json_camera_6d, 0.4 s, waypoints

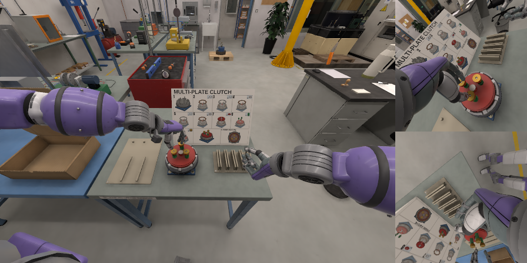R 185 92 499, -38 -38 85, -3 92 40, 14, tips 14 23 124, 24 50 125, 7 52 125, -10 43 56. L -91 51 555, 0 72 70, -68 51 -53, 32, tips 15 -23 124, 24 -70 126, 6 -70 125, -10 -40 66. Base. Head 14 45. Camera 1437, 0 -71 -70
{"right": {"position": [0.185, 0.092, 0.499], "rotation": [0.925, -0.124, 0.359, -0.031, 0.918, 0.396], "gripper": 0.014, "thumb": [0.014, 0.023, 0.124], "index": [0.024, 0.050, 0.125], "middle": [0.007, 0.052, 0.125], "ring": [-0.010, 0.043, 0.056]}, "left": {"position": [-0.091, 0.051, 0.555], "rotation": [0.733, 0.476, -0.485, -0.680, 0.509, -0.528], "gripper": 0.032, "thumb": [0.015, -0.023, 0.124], "index": [0.024, -0.070, 0.126], "middle": [0.006, -0.070, 0.125], "ring": [-0.010, -0.040, 0.066]}, "base": [0.000, 0.000, 0.000], "head": [0.240, 0.779]}

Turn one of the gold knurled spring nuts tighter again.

{"right": {"position": [0.185, 0.092, 0.499], "rotation": [0.925, -0.124, 0.359, -0.031, 0.918, 0.396], "gripper": 0.014, "thumb": [0.013, 0.023, 0.124], "index": [0.024, 0.050, 0.126], "middle": [0.007, 0.052, 0.125], "ring": [-0.010, 0.043, 0.056]}, "left": {"position": [-0.099, 0.061, 0.546], "rotation": [0.998, 0.040, -0.043, -0.058, 0.700, -0.712], "gripper": 0.033, "thumb": [0.015, -0.023, 0.124], "index": [0.024, -0.070, 0.126], "middle": [0.006, -0.070, 0.125], "ring": [-0.010, -0.040, 0.066]}, "base": [0.000, 0.000, 0.000], "head": [0.240, 0.779]}
